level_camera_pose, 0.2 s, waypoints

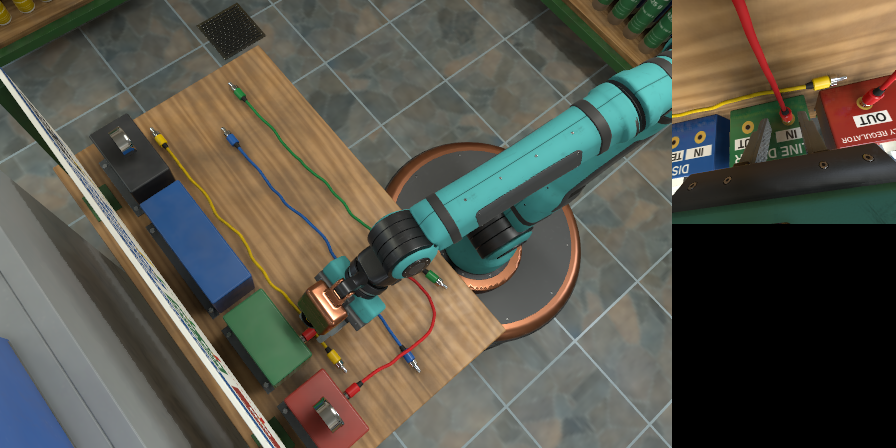R 39 930 136, -55 71 -44, 63 0 -78, 38. Camera 990, 7 94 32, 100 -8 0
R510733284445571456563500422038

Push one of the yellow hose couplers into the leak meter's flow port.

R508729294441571461554499416042
